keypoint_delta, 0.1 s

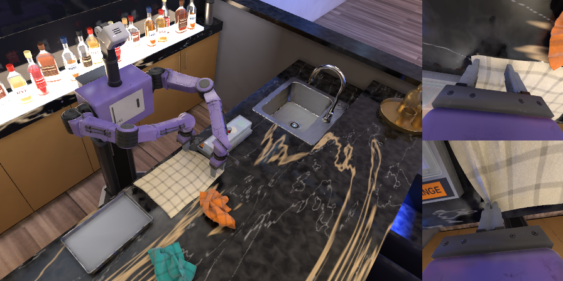R -41 1248 1085, 0 100 0, -66 0 -75, 3. L 132 1233 928, 0 100 0, -66 0 -75, 56. Base. Camera 1261, 6 73 68, 100 -8 0

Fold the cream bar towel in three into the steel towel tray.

R500503500498500496503500503 L498503497 B500500500
